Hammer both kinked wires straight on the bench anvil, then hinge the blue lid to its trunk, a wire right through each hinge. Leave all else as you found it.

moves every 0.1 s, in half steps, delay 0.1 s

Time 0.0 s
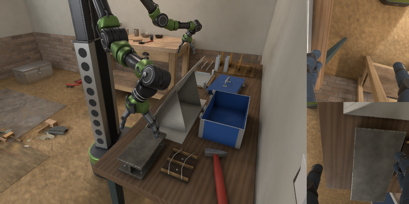C530 R483614396500600500595500469126t500425646i512574647m488574647e456542464 L574614679500600500405500531126t500575645i512426647m488426647e513542641

R498498501 L498498501
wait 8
R497498499t500501500i500499500m500499500 L497496499501504497500t500499500i500501500m500501500
R492492486t500509500i500491500m500491500 L497480490499522485500t500491500i500509500m500509500
R487486471497502499500t500512500i500488500m500488500 L493460479498542471500t500488500i500512500m500512500
R481480460t500511500i500489500m500489500 L485440456498562467500t500489500i500511500m500511500
R478480455496502497500t500510499i500490499m500490499 L476428431500574466500t500489500i500511500m500511500
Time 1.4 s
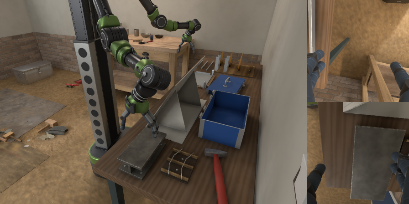C530 R483613395500600500595500469116t500433646i512566647m488566647e456541462 L574612678506600499408505539116t500568646i512434647m488434647e508546638

R474478452496502497500t500511500i500489500m500489500 L472424406501582472500t500489500i500511500m500511500
R473480453496504497500t500511500i500489500m500489500 L469426387502584478500t500489500i500511500m500511500
R469482455496504497500t500512500i500488500m500488500 L468430372501586486500t500489500i500511500m500511500
R468482458496504497500t500511500i500489500m500489500 L466434364502586492500t500489498i500511497m500511497
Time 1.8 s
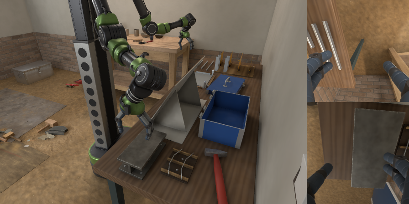C530 R479611388501600498595499468090t500446646i512553647m488553647e455538458 L571601665520598494433519571090t500554646i512447647m488447647e491556629

R460486464495504498500t500511500i500489500m500489500 L464438358503588494500t500489493i500511492m500511492
R457486466495504498500t500511500i500488500m500488500 L464442353504588495500t500488488i500512487m500512487
R450492475494504497500t500512500i500488500m500488500 L465444351505588497500t500488486i500512487m500512487
R448496483494504497500t500504500i500498500m500498500 L465446351504588500500t500489490i500511491m500511491
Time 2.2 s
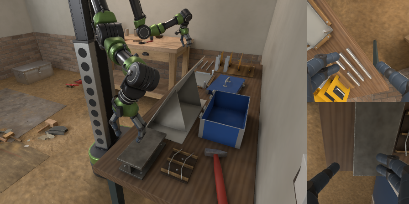C530 R473608381502600496594497466060t500461646i512538647m488538647e452537454 L566591641519597486478518596056t500538637i512464637m488464637e477560620

R443500492494504497500t500509498i500493499m500493499 L465448351505588502500t500489495i500511496m500511496
R444504501495504498500t500504500i500496500m500496500 L466450352507588501500t500490498i500509499m500509499
R443506508495504498500t500508498i500493499m500493499 L466452352507586501500t500488499i500513499m500513499
R443506512495504498500t500519495i500485497m500485497 L466452352507586501500t500497498i500502499m500502499
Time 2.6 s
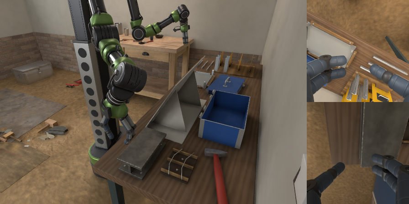C530 R466608379504600493593494464046t500469645i512532646m488532646e448539456 L562583620512598483518515597034t500526630i512475631m488475631e473561617

R444506519495504498500t500504499i500496499m500496499 L465454351507586501500t500491495i500507497m500507497
R445506520495504498500t500495502i500502501m500502501 L465452351508586498500t500495500i500505500m500505500
R447506524495504498500 L465452351508586498500t500497502i500504501m500504501
R445504525496504497500 L465450351508588498500t500499502i500503501m500503501
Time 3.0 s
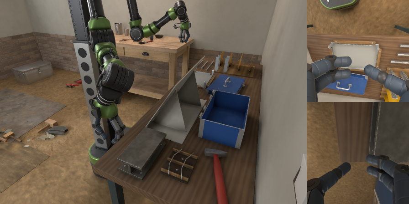C530 R458610380504599490592492462032t500476644i512525645m488525645e443544461 L557576597504599484560510580017t500517627i512483629m488483629e471561614

R445500525496504497500 L463450352510588497500t500494497i500505498m500505498
R447496524496504497500 L462448350510586497500t500499500i500501500m500501500
R446490522495504498500 L461446351512586496500
R447484519 L458444350513586495500
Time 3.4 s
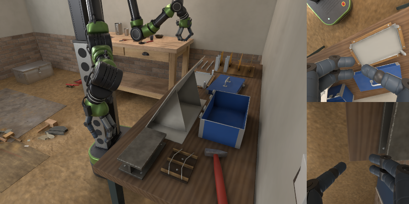C530 R450610384506599488591490460041t500470646i512528647m488528647e439549467 L551569573499599489589506545009t500513627i512487629m488487629e474560609

R449476514495504498500 L457442353513586495500
R453472509 L455442361512582493500
R466476505 L466456398509560495500
hold
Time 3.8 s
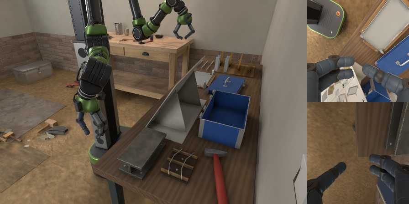C530 R442608386506599485590488459042t500470646i512528647m488528647e435552471 L545560550499600498600501501012t500516629i512486630m488486630e479558599

L491488480
R497494504
hold
R499496503499500498500
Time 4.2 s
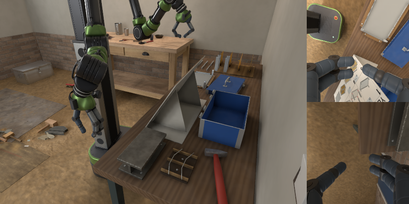C530 R440606386506599485590488459042t500470646i512528647m488528647e434552472 L543557543500600500599500486012t500516629i512486630m488486630e481557594

hold
hold
hold
hold
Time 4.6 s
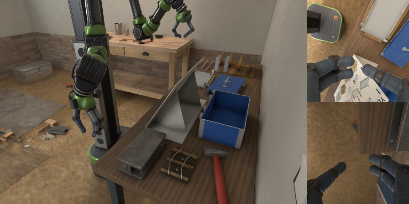C530 R440606386507599485590487459042t500470646i512528647m488528647e434552472 L543557543500600500599500486012t500516629i512486630m488486630e481556594

R497496504
R497496506 L498498505
hold
hold
hold
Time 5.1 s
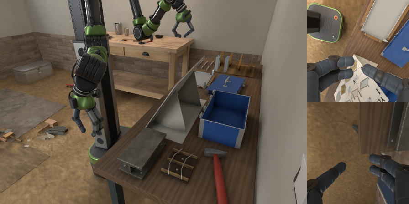C530 R439606386507599485590487459042t500470646i512528647m488528647e434552472 L543557543500600500599500486012t500516629i512486630m488486630e481557595

hold
L497500504 B502498503
B508491512
B518480526
B528470539
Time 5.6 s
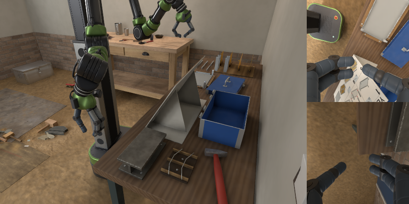C530 R442605385507598484591487460042t500470646i512528647m488528647e436552471 L543557544500600500599500487012t500516629i512486630m488486630e481557594

B536463550
B542458557
B545454562
B546454563
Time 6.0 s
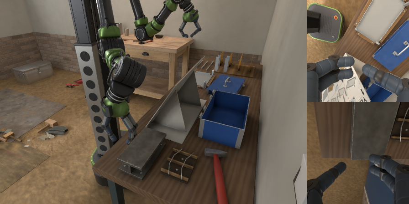C530 R476606371510599486595487473042t500470646i512528647m488528647e459552456 L555557542500600500600500500012t500516629i512486630m488486630e487557584

R498494505 B543456561
B539461555
B532467546
B524475535
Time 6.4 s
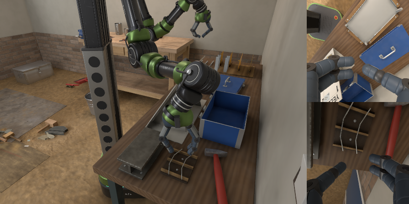C530 R524606360511599488599487490042t500470646i512528647m488528647e490552441 L572557542499600500598500518012t500516629i512486630m488486630e496557572

B515484521
hold
hold
hold
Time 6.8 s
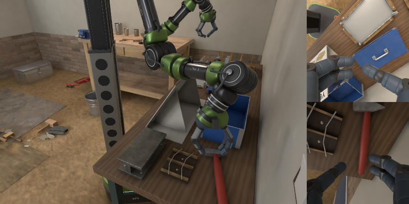C530 R543606359512599489599488496042t500470646i512528647m488528647e504553437 L578557543499600500597500525012t500516629i512486630m488486630e500557568

hold
hold
hold
hold
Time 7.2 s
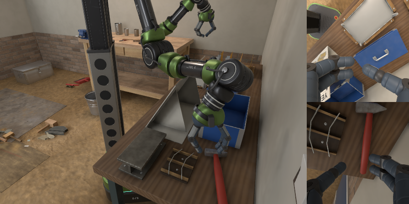C530 R541605360513599488599487496042t500470646i512528647m488528647e504552437 L576557544500600500597500525012t500516629i512486630m488486630e500557568

hold
hold
hold
hold
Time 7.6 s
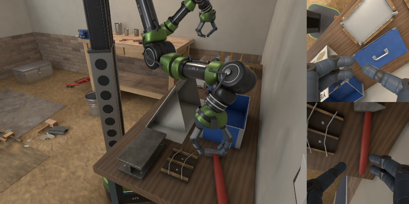C530 R542606359512599488599487496042t500470646i512528647m488528647e504552437 L577557544500600500597500525012t500516629i512486630m488486630e500557568

hold
hold
R511540512
R524576523502502504500
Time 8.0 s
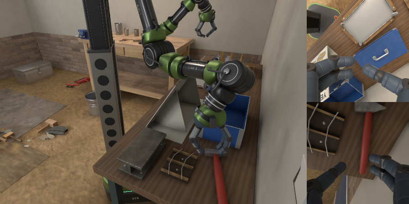C530 R542605359512599488599487496042t500470646i512528647m488528647e504552437 L577557544500600500597500525012t500516629i512486630m488486630e500557568

R545596537507510510500
R562588548513516516500
R569570570519522522500
R563554584521524523500
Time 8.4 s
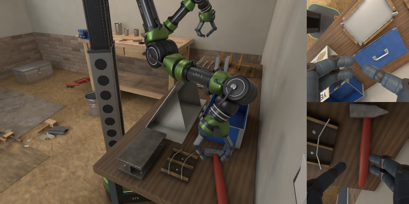C530 R547618363508599491599491492042t500470646i512528647m488528647e508550435 L577557544500600500597500525012t500516629i512486630m488486630e500557568

R545532571517518518500
R522514545
R507502521
R499500510503502501500
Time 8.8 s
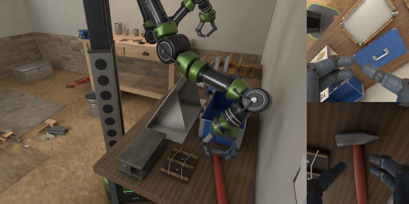C530 R556625374497600500598503482042t500470646i512528647m488528647e517545432 L578557544500600500597500525012t500516629i512486630m488486630e500557568

R497498504
hold
R498502501
R500518504
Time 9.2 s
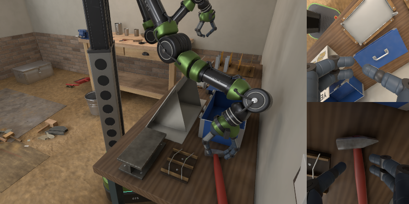C530 R556625375496600501598504481042t500470646i512528647m488528647e518545431 L577557544500600500597500525012t500516629i512486630m488486630e500557568

R499534507
R499542507
R498538505
R497528504
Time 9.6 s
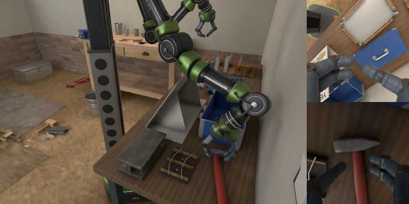C530 R556629375496600501598504481042t500470646i512528647m488528647e519543430 L577557544500600500597500525012t500516629i512486630m488486630e500557568

R498516501
R497508504
hold
R497500504
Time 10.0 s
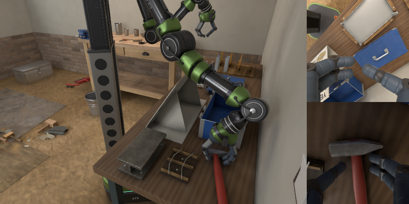C530 R556633375496600501598504481042t500470646i512528647m488528647e521542429 L577557544500600500597500525012t500516629i512486630m488486630e500557568

hold
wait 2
Rt500505500i500495500m500495500
hold
Rt500505500i500495500m500495500
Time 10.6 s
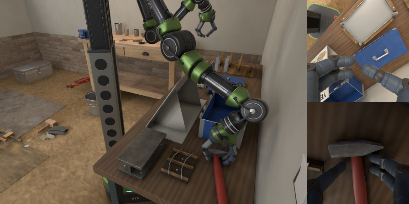C530 R556634375497600501598504481040t500471646i512528647m488528647e521542429 L577557544500600500597500525012t500516629i512486630m488486630e500557568

Rt500505500i500495500m500495500
Rt500505500i500495500m500495500
Rt500505500i500495500m500495500
Rt500505500i500495500m500495500
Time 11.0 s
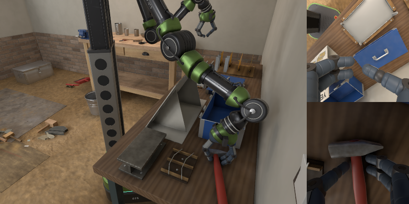C530 R556634375497600501598504481027t500477646i512521647m488521647e521542429 L577557544500600500597500525012t500516629i512486630m488486630e500557568

Rt500505500i500495500m500495500
Rt500501500i500495500m500495500
Ri500495500m500495500
Ri500498500m500500499
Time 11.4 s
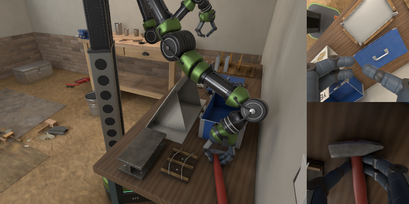C530 R556633375497600501598504481019t500481646i512516647m488517647e521542429 L577557544500600500597500525012t500516629i512486630m488486630e500557568

Rt500513495i500492497m500491497
Rt500524489i500484493m500483493
Rt500531483i500478489m500476489
Ri500478489
R498496501t500529485
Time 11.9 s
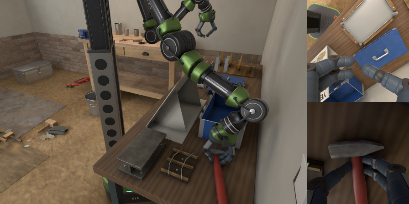C530 R556634375497600501598503481014t500483644i512514646m488515646e521542429 L577557544500600500597500525012t500516629i512486630m488486630e500557568

Rt500528485
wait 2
R498488501
R496476502
R497460504
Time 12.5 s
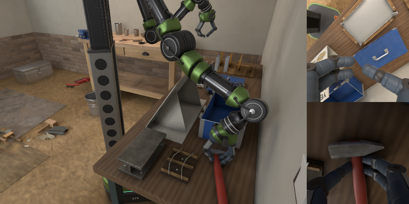C530 R556633375497600501598503481014t500484644i512514646m488515646e521542429 L577557544500600500597500525012t500516629i512486630m488486630e500557568

R500444500496502497500
R515428481480510484500
R529420462461518469500
R540408451446524459500
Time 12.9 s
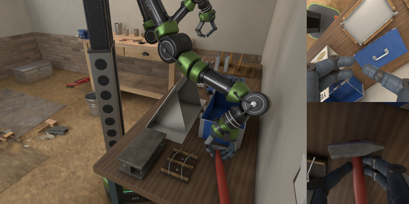C530 R557627375498600499598501480014t500484644i512514646m488515646e518545432 L577557544500600500597500525012t500516629i512486630m488486630e500557568

R544398458438528452500
R544384476436530448500
R538374500435530446500
R535364531438528445500
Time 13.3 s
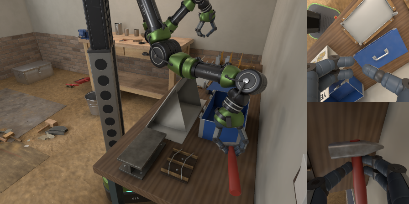C530 R564613367519593468591471471014t500484644i512514646m488515646e509553442 L577557544500600500597500525012t500516629i512486630m488486630e500557568

R529360562442526443500
R522362592447522444500
R516370614453518446500t500527486i500477489
R509382631461512448500
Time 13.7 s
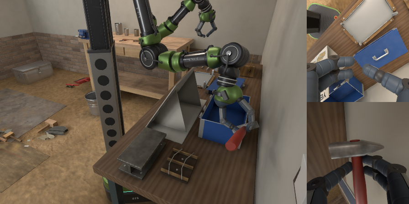C530 R570592373536570438574438473014t500484644i512514646m488515646e497559457 L577557544500600500597500525012t500516629i512486630m488486630e500557568

R504396643467506452500
R499408650473498458500
R497418656477492462500
R495426659481488465500
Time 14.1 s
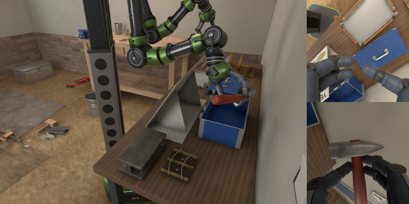C530 R572575393547545424554417484014t500484644i512514646m488515646e482562471 L577557544500600500597500525012t500516629i512486630m488486630e500557568

R492434663484482466500
R492440666486478466500
R492444666489472467500
R492446666490468469500
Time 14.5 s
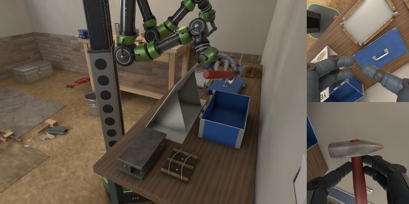C530 R571564418560528425538408496014t500484644i512514646m488515646e464561474 L577557544500600500597500525012t500516629i512486630m488486630e500557568

R490448667493464470500
R487450666496460471500
R484452665496456472500
R480452665498454471500
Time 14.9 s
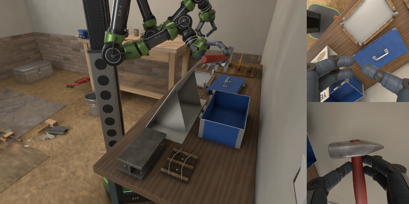C530 R570556444575514436522403505014t500484644i512514646m488515646e451557466 L577557544500600500597500525012t500516629i512486630m488486630e500557568

R475452665501452472500
R470450664503450471500
R466452664505448472500
R457452661506448474500
